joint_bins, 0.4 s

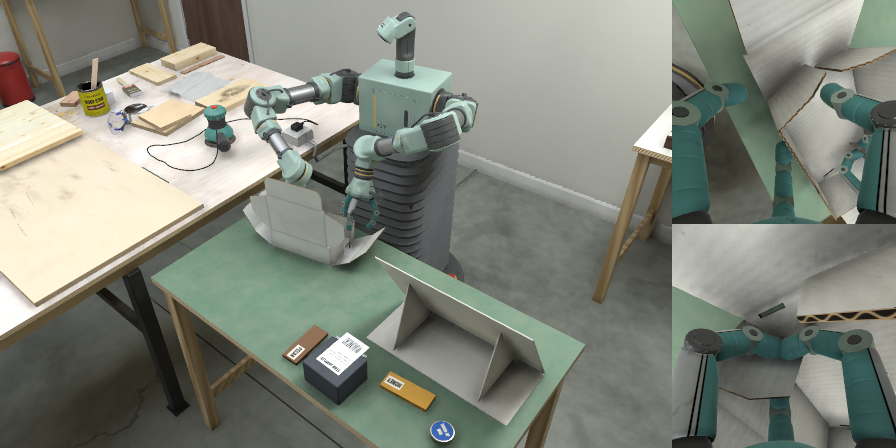R joints 102 24 -121 97 -122 72 117, 578 -136 16, 31 -7 -95, -47 86 -21, 0, tips 0 -8 128, 5 1 127, -11 -1 138. L joints 112 16 -120 125 -135 81 99, 459 54 69, 43 2 -90, 90 13 43, 74, tips 0 45 147, 39 -23 147, -39 -23 147. Torso joints 282. Base. Camera 1721 837 1236, -65 -44 -62, -53 85 -4

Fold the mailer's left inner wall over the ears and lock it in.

128 128 128 128 128 128 128 24 128 128 128 128 128 128 128 128 128 146 152 133 132 167 119 91 133 128 128 128 128 128 128 128 128 128 128 128 128 128
